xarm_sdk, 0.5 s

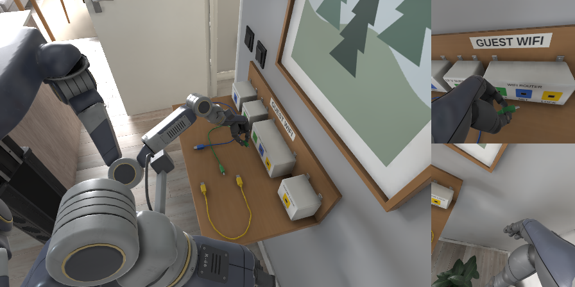R 547 -257 347, 0 0 -100, 100 0 0, 96, tips 15 -12 123, 21 106 124, 4 106 125, -13 107 122, -28 104 102. L 598 256 68, 35 -31 -88, -67 -75 0, 1, tips 16 -36 124, 16 -58 125, 7 -45 63, -10 -43 56, -22 -42 51. Base. Camera 543 -344 766, -5 64 -77, 100 8 0
right.set_servo_cartesian([547.0, -257.0, 346.9, -179.8, -0.2, 90.0])
right.set_gripper_position(850)
right.move_thumb(14.9, -12.0, 123.1)
right.move_index(21.1, 105.6, 124.2)
right.move_middle(3.9, 106.3, 125.3)
right.move_ring(-12.5, 106.7, 121.6)
right.move_little(-28.1, 104.4, 102.2)
left.set_servo_cartesian([597.6, 256.5, 68.0, -179.9, -27.8, -41.9])
left.set_gripper_position(5)
left.move_thumb(15.6, -36.0, 123.6)
left.move_index(15.9, -58.5, 125.0)
left.move_middle(6.8, -44.6, 62.7)
left.move_ring(-9.8, -43.0, 55.7)
left.move_little(-22.0, -42.2, 51.0)
base.move(0.0, 0.0, 0.0)

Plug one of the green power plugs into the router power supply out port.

right.set_servo_cartesian([546.9, -257.0, 346.8, -179.9, -0.1, 90.0])
left.set_servo_cartesian([579.2, 305.5, 71.7, -179.9, -27.8, -19.9])
left.set_gripper_position(0)
left.move_thumb(17.4, -50.1, 118.7)
left.move_index(17.8, -44.5, 119.9)
left.move_middle(6.8, -44.4, 63.4)
left.move_ring(-10.7, -43.1, 55.7)
left.move_little(-21.4, -41.4, 51.4)
